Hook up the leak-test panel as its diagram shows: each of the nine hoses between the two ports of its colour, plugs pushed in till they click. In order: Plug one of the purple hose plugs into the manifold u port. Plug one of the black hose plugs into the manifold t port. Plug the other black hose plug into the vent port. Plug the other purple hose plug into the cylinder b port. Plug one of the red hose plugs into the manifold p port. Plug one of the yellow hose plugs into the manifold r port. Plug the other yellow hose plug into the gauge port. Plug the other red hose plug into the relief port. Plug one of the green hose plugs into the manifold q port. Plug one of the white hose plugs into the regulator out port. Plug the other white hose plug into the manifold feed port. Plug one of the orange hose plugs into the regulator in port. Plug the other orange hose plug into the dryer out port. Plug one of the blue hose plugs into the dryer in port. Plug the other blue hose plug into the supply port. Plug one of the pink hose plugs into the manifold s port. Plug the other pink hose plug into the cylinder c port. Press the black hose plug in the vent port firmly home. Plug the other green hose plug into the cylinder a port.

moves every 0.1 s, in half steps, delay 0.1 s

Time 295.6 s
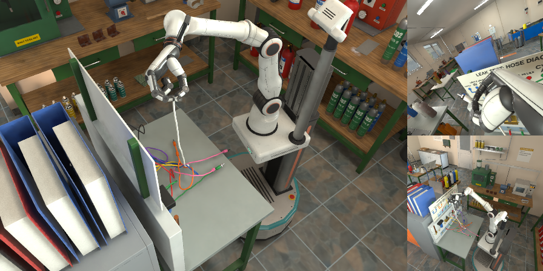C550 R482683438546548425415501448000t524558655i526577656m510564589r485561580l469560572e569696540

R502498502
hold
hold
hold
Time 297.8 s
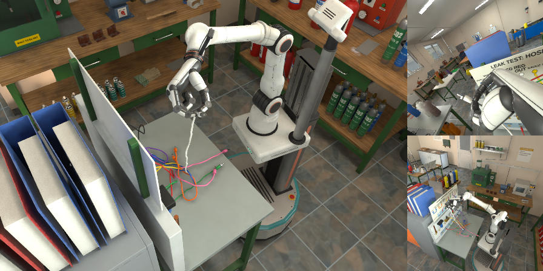C550 R501685423545547424414501449000t524558655i526577656m510564589r485561580l469560572e581695544

R536500474
R536502474
R531502478
R526500483
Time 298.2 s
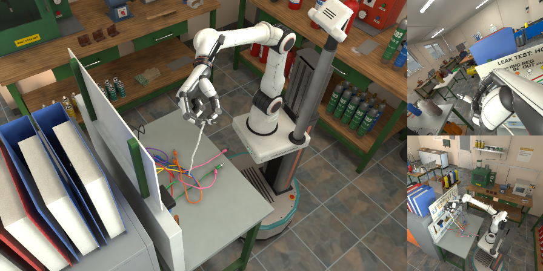C550 R509686416545547425414501449000t524558655i526577656m510564589r485561580l469560572e583695545

R515500492
hold
hold
hold
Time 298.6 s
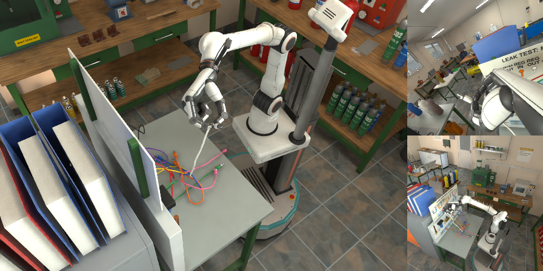C550 R512687414545547424414501449000t524558655i526577656m510564589r485561580l469560572e584695546

hold
R511488493498500500500
R520476482496500499500
R527470475494500497500
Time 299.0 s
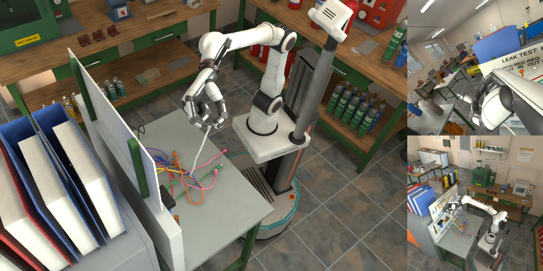C550 R513686413545547424414500449000t524558655i526577656m510564589r485561580l469560572e584695546

R527472475494500497500
R527470475492500497500
R530468474493500495500
R527468475493500495500
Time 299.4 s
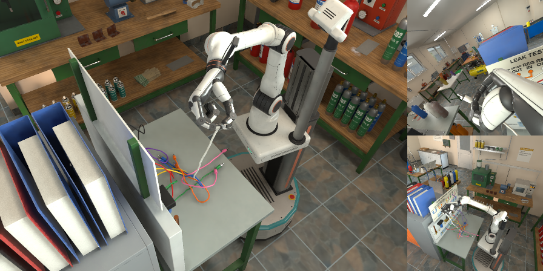C550 R519680407547543422414500449000t524558655i526577656m510564589r485561580l469560572e583695545

R527470475491500495500
R527470475491500495500
R527468475490500497500
R529468476492500497500
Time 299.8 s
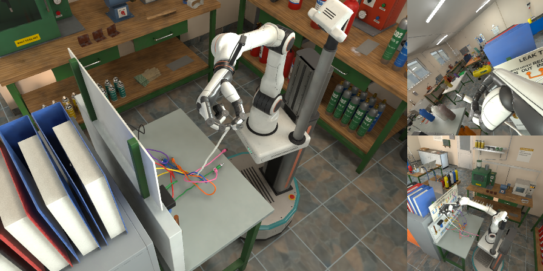C550 R525673400548536420414501448000t524558655i526577656m510564589r485561580l469560572e582695544

R529470476493500495500
R527468475491502495500
R527470475493502495500
R523474479494500497500
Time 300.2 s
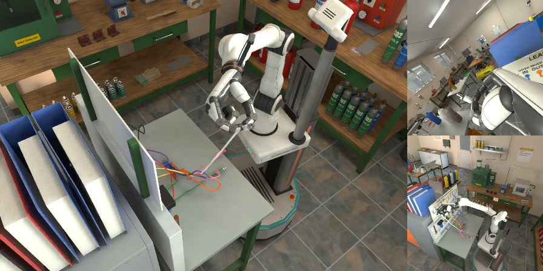C550 R531666393549530418414500449000t524558655i526577656m510564589r485561580l469560572e581695542

R518480484
R511488495
R504492503
hold
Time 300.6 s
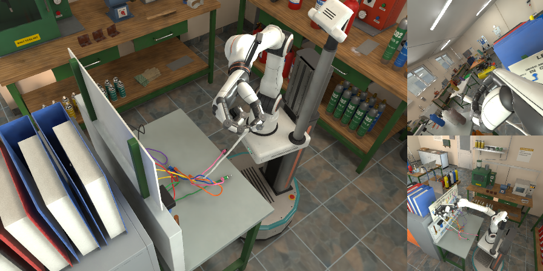C550 R536662389549528418414500449000t524558655i526577656m510564589r485561580l469560572e580695540

hold
hold
hold
hold
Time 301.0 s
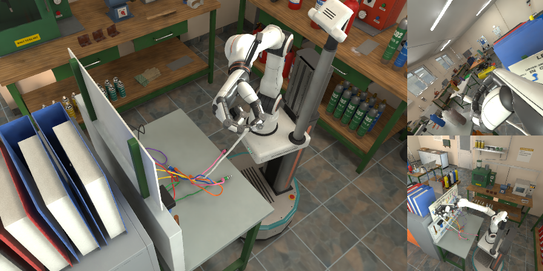C550 R535662389549528418414500449000t524558655i526577656m510564589r485561580l469560572e580695540

hold
hold
R499498506
hold
hold
